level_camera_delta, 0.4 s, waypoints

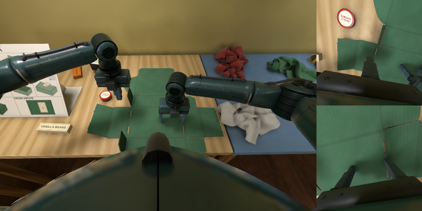R 60 513 325, 0 100 0, 100 0 1, 84. L -158 418 373, -2 100 -1, 100 2 0, 0. Base. Head 0 52. Camera 528, 0 79 62, 100 0 0

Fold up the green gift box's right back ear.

R504483501499500500455 L543502476501500496540 B499500500 E500499
